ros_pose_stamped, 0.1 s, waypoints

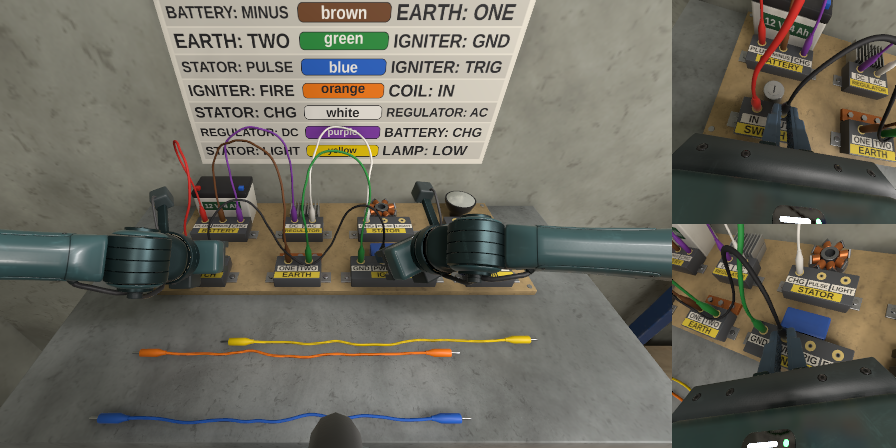R 512 -89 61, 61 36 -70, 51 -86 0, 10. L 510 221 61, 71 0 -70, 0 -100 0, 10. Base. Head 0 40. Camera 113 0 469, 77 0 -64, 0 -100 0
right_pose: {position: {x: 0.5119, y: -0.0893, z: 0.0608}, orientation: {x: -0.890, y: -0.243, z: -0.373, w: 0.101}}
right_gripper: {position: 0.0099}
left_pose: {position: {x: 0.5103, y: 0.2214, z: 0.0609}, orientation: {x: 0.923, y: 0.002, z: 0.385, w: 0.001}}
left_gripper: {position: 0.0099}
base: {forward: 0.0000, left: 0.0000, turn_left: 0.000}
head: {pan: -0.001, tilt: 0.701}

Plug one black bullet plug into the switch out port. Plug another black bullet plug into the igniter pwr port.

right_pose: {position: {x: 0.5120, y: -0.0892, z: 0.0429}, orientation: {x: -0.891, y: -0.243, z: -0.369, w: 0.102}}
right_gripper: {position: 0.0000}
left_pose: {position: {x: 0.5105, y: 0.2214, z: 0.0433}, orientation: {x: 0.929, y: 0.002, z: 0.371, w: 0.000}}
left_gripper: {position: 0.0000}
base: {forward: -0.0001, left: 0.0002, turn_left: 0.000}
head: {pan: -0.003, tilt: 0.696}
